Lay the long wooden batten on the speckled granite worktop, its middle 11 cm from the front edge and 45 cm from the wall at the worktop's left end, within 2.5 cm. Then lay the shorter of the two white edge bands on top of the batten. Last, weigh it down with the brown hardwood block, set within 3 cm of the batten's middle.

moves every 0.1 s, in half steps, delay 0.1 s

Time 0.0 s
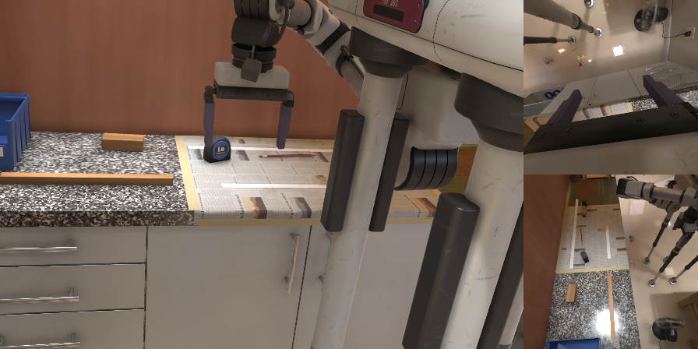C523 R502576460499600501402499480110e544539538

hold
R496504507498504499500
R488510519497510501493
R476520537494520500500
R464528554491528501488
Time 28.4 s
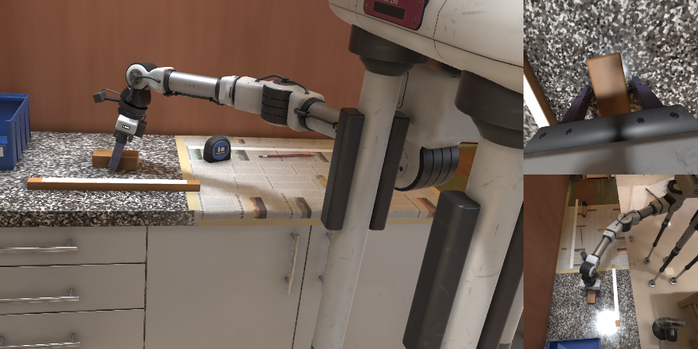C523 R422635569472596497489500599074e522577535

R500500500500500500460
R500500500500500500460
R500500500500500500460
R500500500500500500460
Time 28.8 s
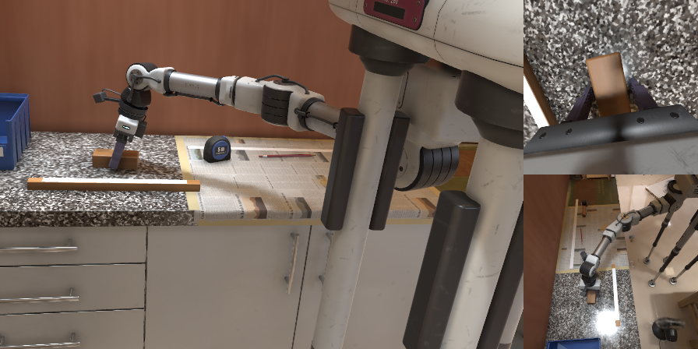C523 R422635569472596497489500599051e522577535

R500500500500500500460
R500500500500500500490
R500500500500500500490
R500500500500500500490
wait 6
R500486500
R500470500
R500444492500498500500
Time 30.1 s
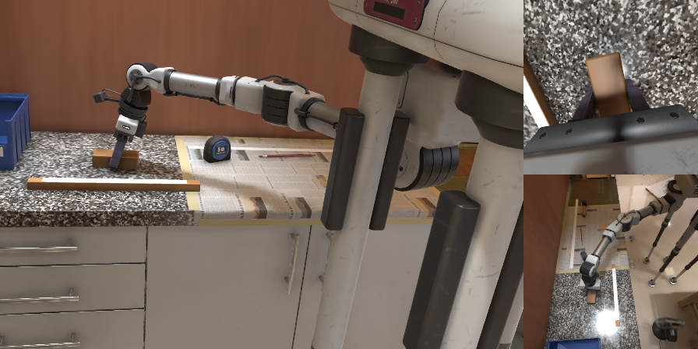C523 R422635569472596497489500599050e522577535

R505432476
R513446445500496500500
R520472416498496499500
R524494401498494499500
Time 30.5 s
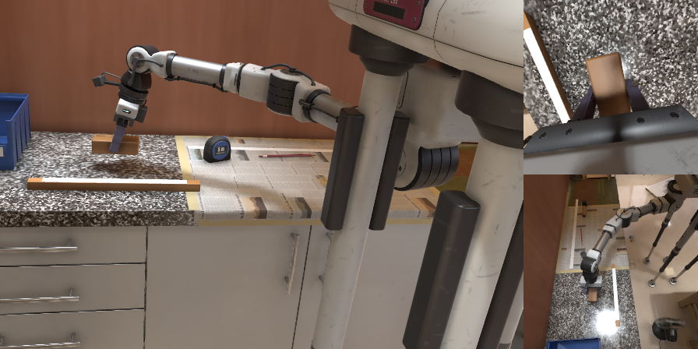C523 R423623564472596497487499599050e526571538

R523500398498494499500
R523502400498494499500
R520502408498494499500
R518502430
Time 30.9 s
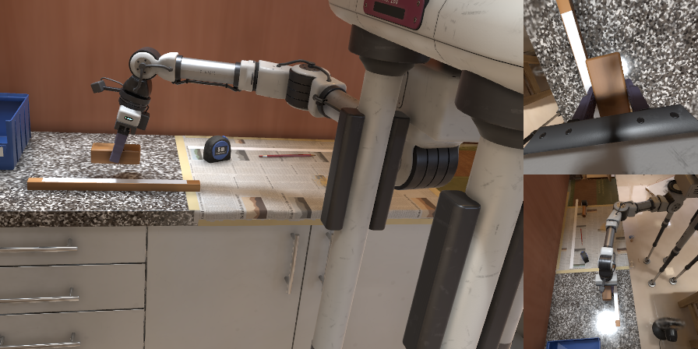C523 R428622545472596496484499599050e536568543

R512502455
R505500478
hold
R500498500500498500500
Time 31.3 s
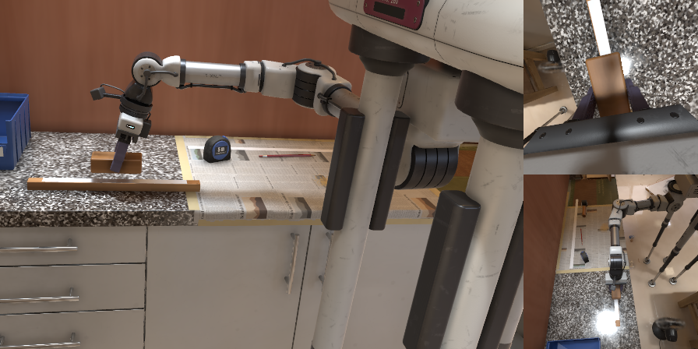C523 R431623535472596495482500598050e539568544

hold
R500500500
R500504500
R499512502
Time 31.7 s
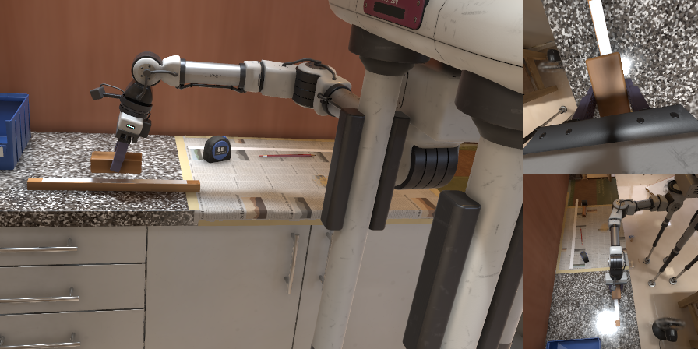C523 R431623535473596495481500598050e539568544

R499520502
R499528504
R499528502
R499522502
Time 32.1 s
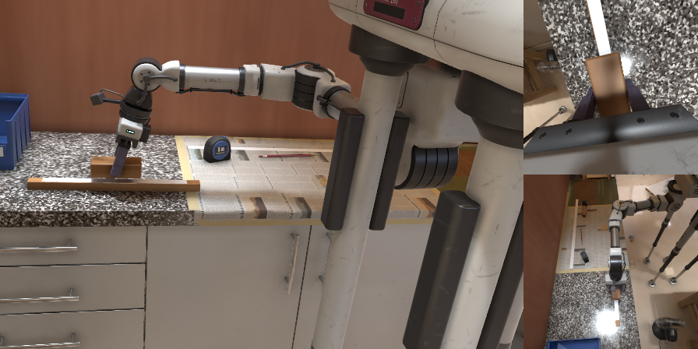C523 R431626535473596495481500598050e538569544

R500512500500500500526
R500504500
hold
hold
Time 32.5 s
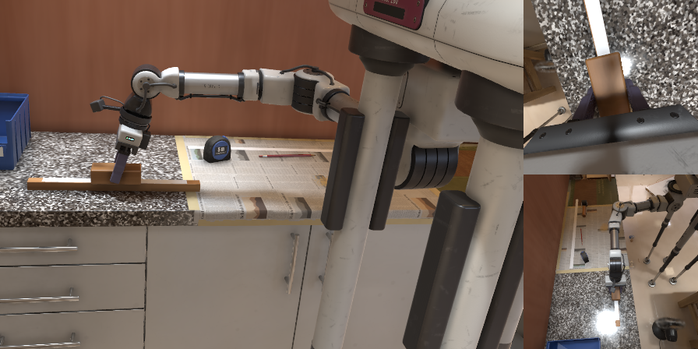C523 R431630535473596495481500598050e538571544

hold
hold
hold
hold
R500486500
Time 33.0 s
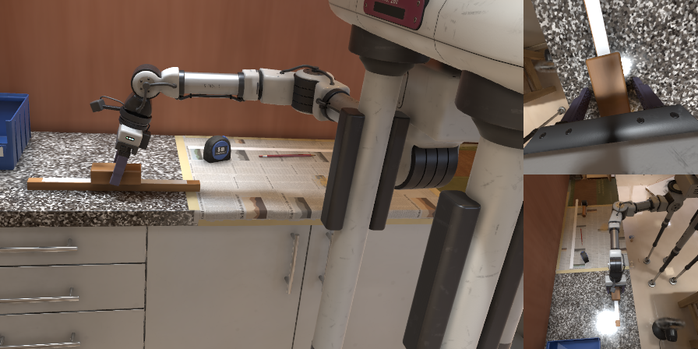C523 R431629535473596495481500598076e538571544

R502468501
R509440497e506476502
R522420490
R543412482
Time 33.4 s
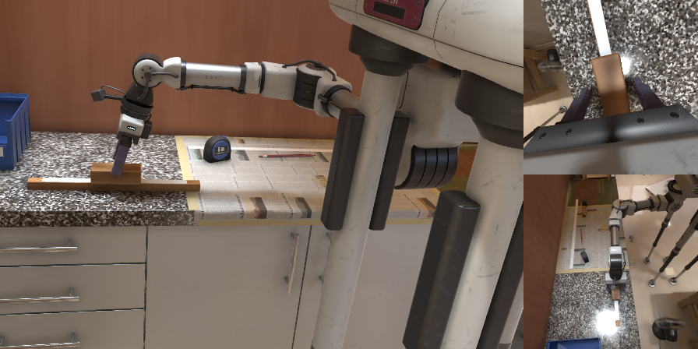C523 R432621535473596495481500598076e539568544

R562416475
R570424471
R568432471499500497500
R551450478
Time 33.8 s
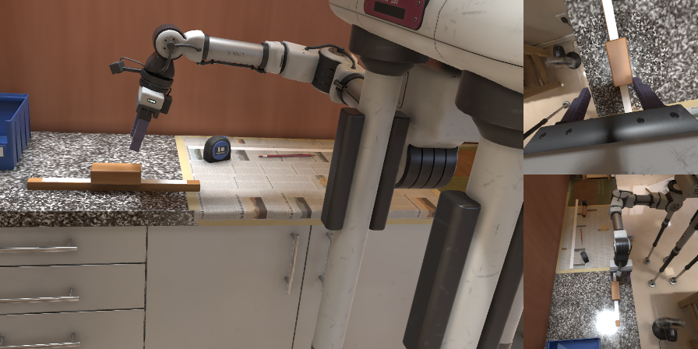C523 R444604530472596495481499598076e549559547

R534466485
R517484493
R505494497
hold
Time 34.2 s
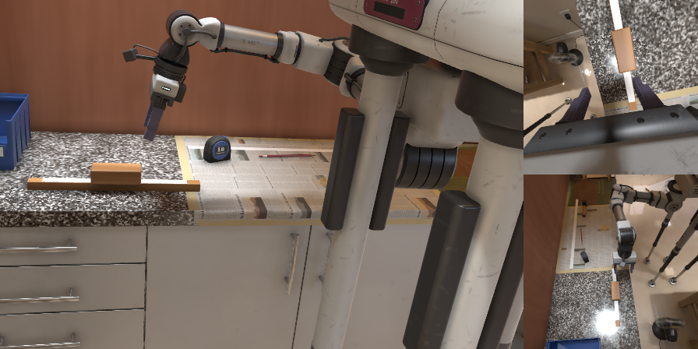C523 R450598527473596495481500598076e555555548

hold
hold
hold
hold
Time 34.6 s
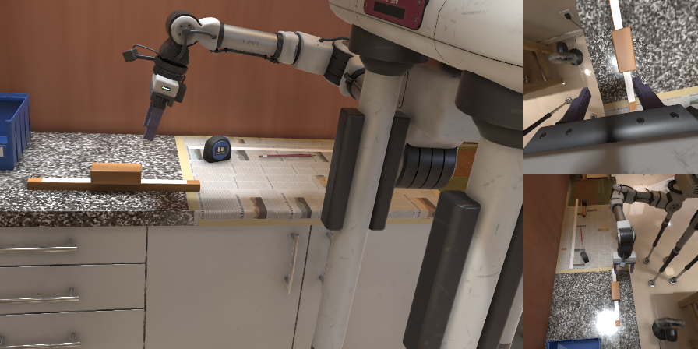C523 R450598528473596495481500598076e555555548

hold
hold
hold
hold
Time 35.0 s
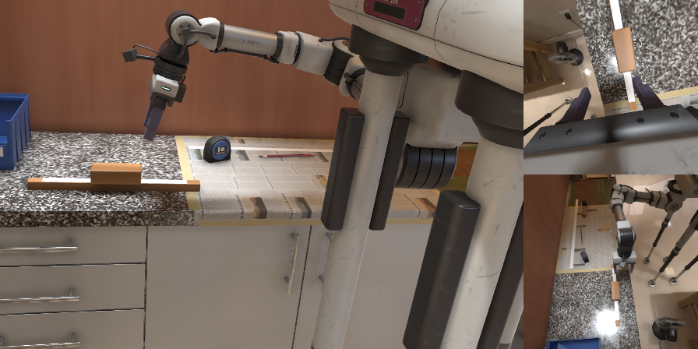C523 R450598528473596495481500598076e555555548

done
